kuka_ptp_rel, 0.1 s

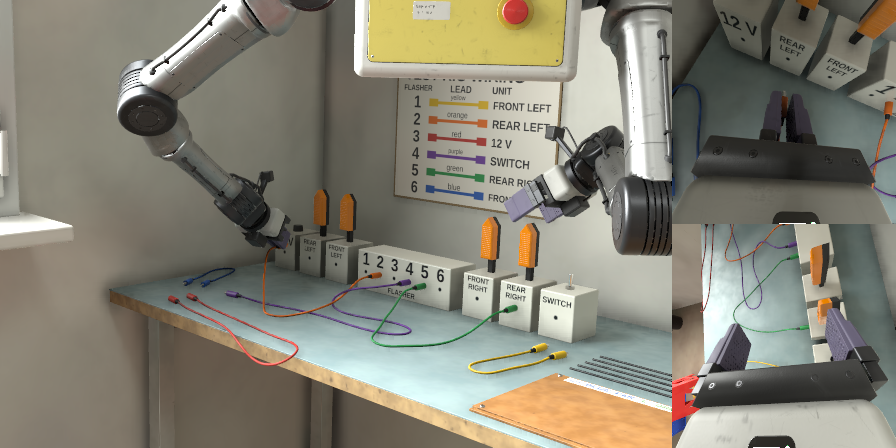R joints -36 3 -1 140 -135 73 -48, 240 -119 227, 41 68 -61, 80 -59 -12, 94. L joints 22 58 -63 83 -57 -5 -62, 507 389 100, 77 -31 -56, -37 -93 0, 11. Torso joints 546. Base. Camera -1334 -39 456, 97 16 -17, 17 -99 2

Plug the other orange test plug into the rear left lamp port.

L: PTP_REL {A1 -3.19, A2 -2.90, A3 8.17, A4 -2.29, A5 -3.83, A6 6.73, A7 -1.95}
L: GRIP(0.0)
